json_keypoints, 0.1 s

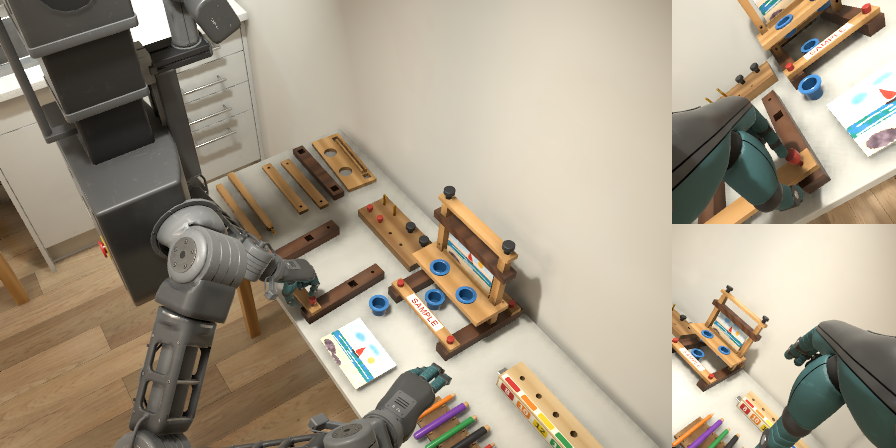R 236 -562 372, 39 14 -91, 86 30 41, 96, tips 15 -12 123, 21 106 124, 4 106 125, -13 107 122. L 274 -84 92, -1 1 -100, -100 0 1, 22, tips 15 -21 124, 15 -73 126, 7 -43 74, -10 -40 66. Base. Camera -114 -946 1366, 34 59 -73, 85 -53 -3
{"right": {"points": [189.3, -578.4, 481.6, 186.2, -579.6, 348.3, 285.8, -544.3, 396.1], "thumb": [15.0, -12.1, 123.1], "index": [21.1, 105.7, 124.2], "middle": [4.0, 106.3, 125.3], "ring": [-12.5, 106.7, 121.6]}, "left": {"points": [275.5, -85.2, 211.8, 253.2, -83.7, 92.1, 295.5, -83.6, 91.7], "thumb": [14.9, -20.6, 124.4], "index": [15.0, -72.6, 125.6], "middle": [6.7, -43.2, 74.0], "ring": [-9.7, -40.3, 65.8]}, "base": [0.0, 0.0, 0.000]}

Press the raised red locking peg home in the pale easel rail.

{"right": {"points": [189.4, -578.1, 481.1, 186.2, -579.3, 347.9, 285.9, -544.0, 395.7], "thumb": [14.9, -12.0, 123.1], "ring": [-12.6, 106.7, 121.6]}, "left": {"points": [273.7, -83.4, 205.7, 251.8, -83.1, 85.9, 294.0, -83.2, 85.6], "thumb": [15.0, -21.2, 124.4], "index": [14.9, -72.5, 125.6], "middle": [6.6, -43.2, 74.2], "ring": [-9.7, -40.9, 65.0]}}
